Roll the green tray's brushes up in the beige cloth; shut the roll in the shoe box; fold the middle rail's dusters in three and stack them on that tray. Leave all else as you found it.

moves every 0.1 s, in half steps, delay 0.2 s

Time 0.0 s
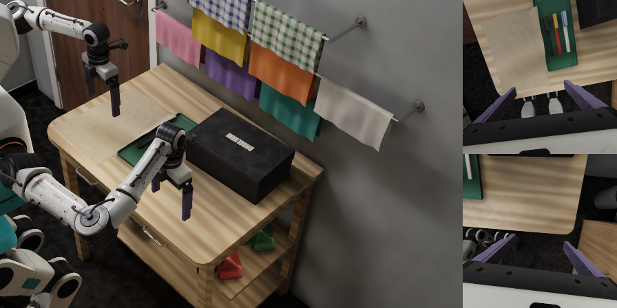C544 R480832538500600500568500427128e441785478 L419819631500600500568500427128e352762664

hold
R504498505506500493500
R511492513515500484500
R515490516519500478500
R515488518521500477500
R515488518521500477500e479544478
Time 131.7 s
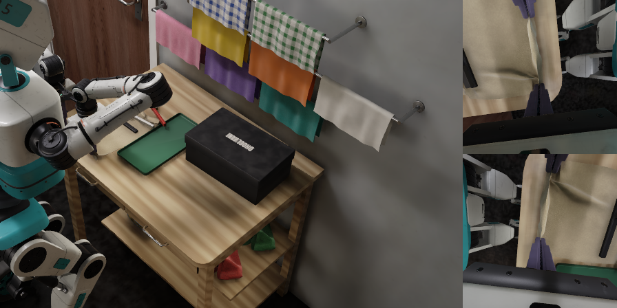C544 R406867623500600500569500572008e465767589 L375867654500600500430500428012e324799710

R500466500 L500466500
R504468505 L503468503
R520478525 L523476521
R538488545 L543486541
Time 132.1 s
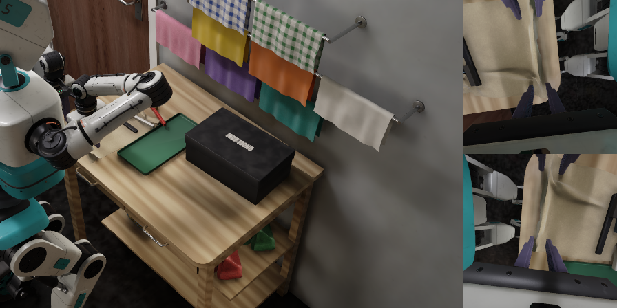C544 R406861623500600500570500572032e465764586 L375861654500600500430500428032e325796710

R546492555 L553492550
R546492555500500500503e499506503 L555494550500500500503
R546492555e496502506 L555492550
R549492556499500498504 L555492550502500499504
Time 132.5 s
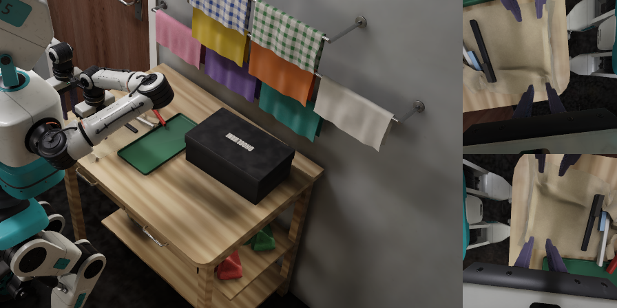C544 R414858633499600500570501572032e466766585 L384858663499600499431499428032e326795710

R547492557 L555492550
R546494555502500499505 L555492550501500497504
R546494555 L555492550e524490495
R546492555 L555492550e528490494
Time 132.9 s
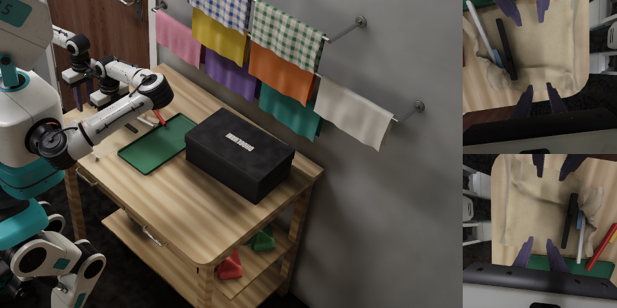C544 R424856646500600499569501572037e466768587 L396856674499600500430499428037e331794709

R546492555 L555492550e532494494
R547492557 L555492550e535494491
R547492557 L555492550
R543492552502500499503 L550492547
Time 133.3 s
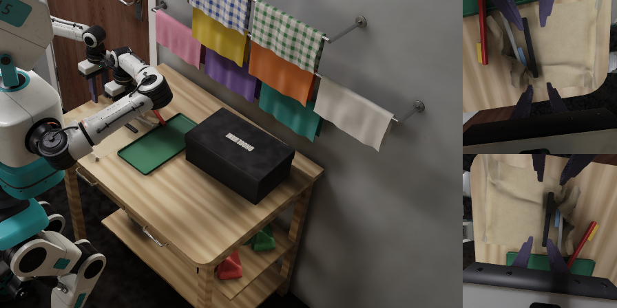C544 R435855658500600499569501572037e464771592 L408855685499600499430499428037e338792707

R527496531 L530494529
R508498510
L500500500
R500500500
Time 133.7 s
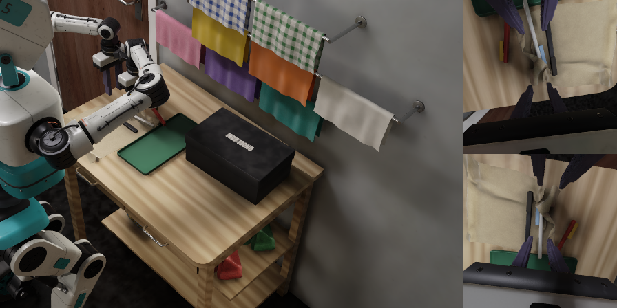C544 R442854666499600500569501572040e463773595 L417853693499600499430499428037e343792705

hold
hold
hold
R500510500500492500494 L506512493500500500507
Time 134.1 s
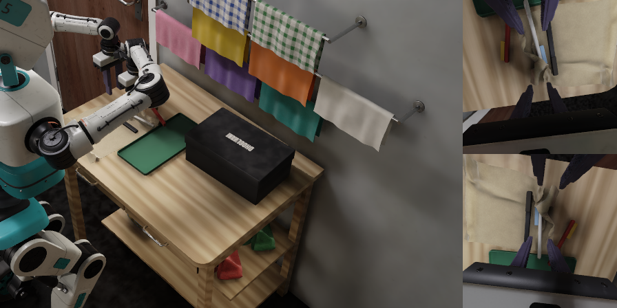C544 R442854666500600500569500572040e463773595 L417853693500600500430500428037e343792705

R502520499499484498489 L510524486500500500513
R504526499499482498500 L511530483
R503526497500482500500 L510530486
R501526497e501510502 L505528492
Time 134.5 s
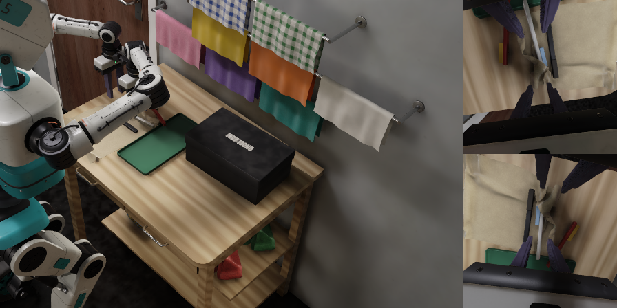C544 R442857666501600500562500578029e463775596 L418858690500600500430500428049e345794705

R500524500e498508505 L503524497
R499520503e498508505 L500522500
R500522500500500500500 L500522500e500502500
R502524499 L500522500
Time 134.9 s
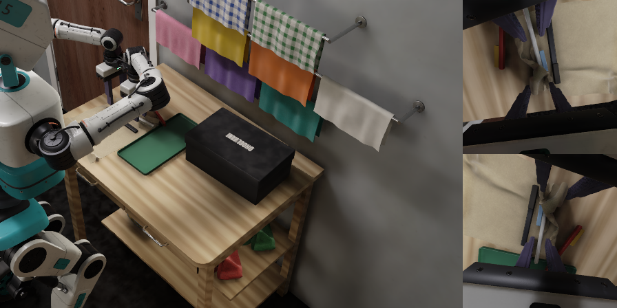C544 R442862666500600500559500581029e463777596 L419863689500600500431500428050e345797704

R500522500 L500520500
R500512500 L500514500
hold
L500500500
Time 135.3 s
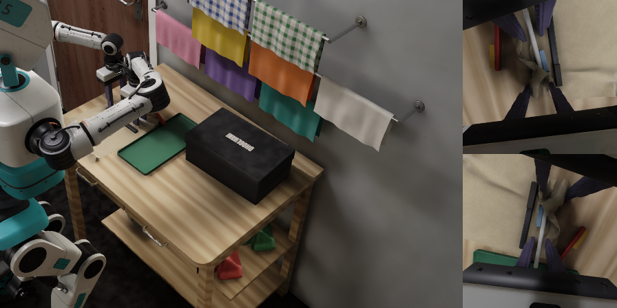C544 R442867666500600500559500581029e463779597 L419867689500600500431500428050e345798704

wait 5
L500502500
L500504500
L500504500
L500504500
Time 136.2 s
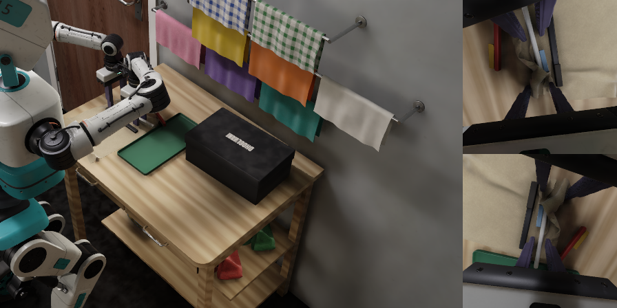C544 R442866666500600500559500581029e463779597 L419868689500600500431500428050e345798704

L500504500
L500504500500500500490
L500504500500500500490
L500504500500500500490
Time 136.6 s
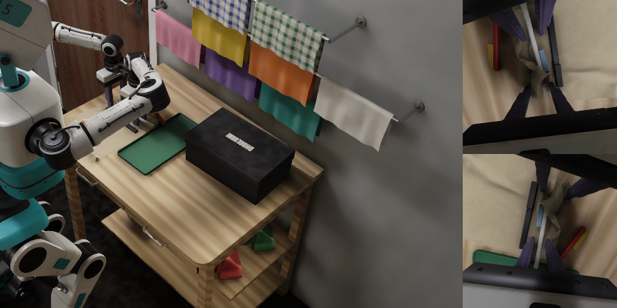C544 R442866666500600500559500581029e463779597 L419868689500600500431500428050e345798704

hold
hold
L500502500500500500490
L500504500500500500490
L500504500500500500490
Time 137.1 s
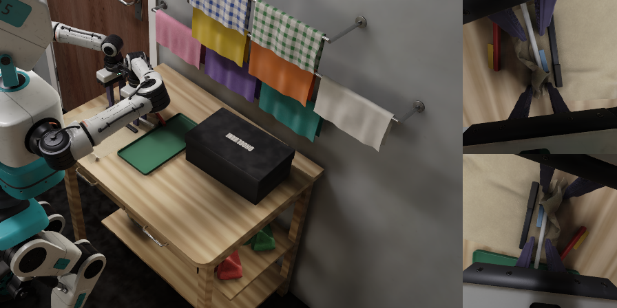C544 R442866666500600500559500581029e463779597 L419868689500600500431500428030e345798704

L500502500500500500490
L500504500500500500490
hold
L498502501500500500490
L498504501500500500490
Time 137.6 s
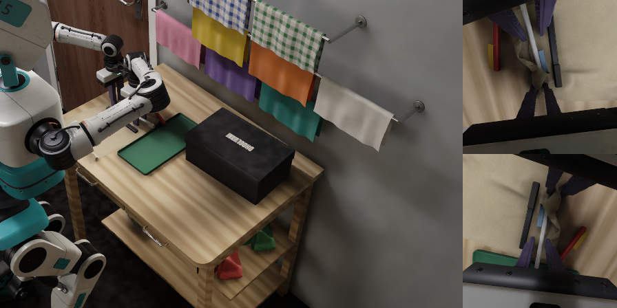C544 R442866666500600500559500581029e463779597 L419868689500600500431500428020e345798704

L500504500500500500490
L500504500501500502490
L500504500501500502495
L500502500500500500495
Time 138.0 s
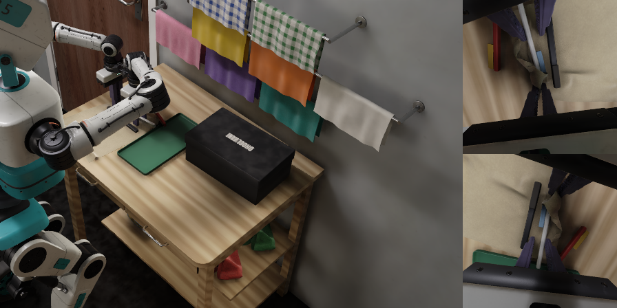C544 R442866666500600500559500581029e463779597 L419868689500600500430500428011e345798704

hold
hold
L500504500
hold
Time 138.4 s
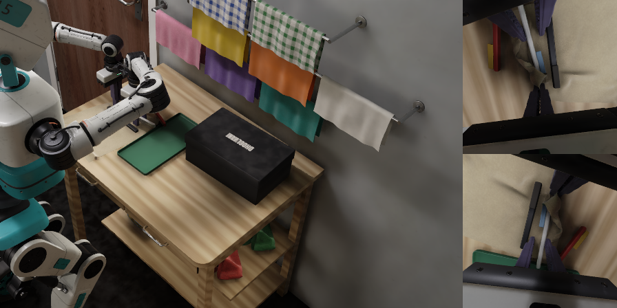C544 R442866666500600500559500581029e463779597 L419868689500600500430500428003e345798704

hold
hold
hold
hold
L500502500
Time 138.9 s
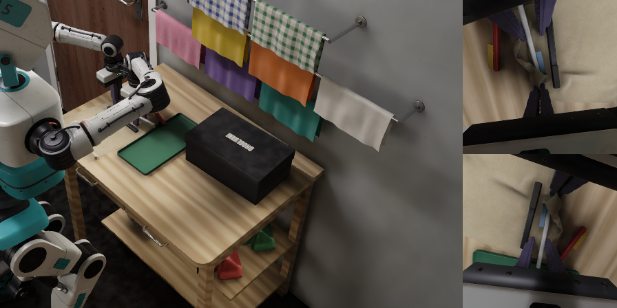C544 R442866666500600500559500581029e463779597 L419868689500600500431500428003e345798704

hold
hold
hold
L500504500
hold
